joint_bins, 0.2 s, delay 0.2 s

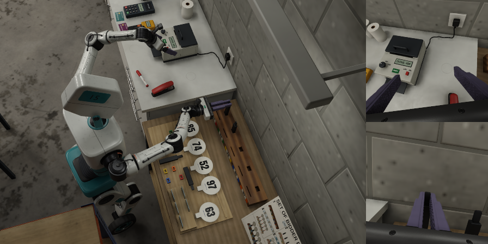R joints 86 3 -123 54 4 -64 -59, 802 -113 166, 97 -23 -3, -23 -97 0, 13. L joints 112 46 -82 88 76 -90 -132, 619 292 361, 61 9 -79, 14 -99 0, 128. Torso joints 343. Base. Camera -86 -936 2058, 27 39 -88, 86 -51 4

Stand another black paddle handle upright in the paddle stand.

127 127 128 126 127 128 129 0 128 128 128 128 128 128 128 255 128 128 128 128
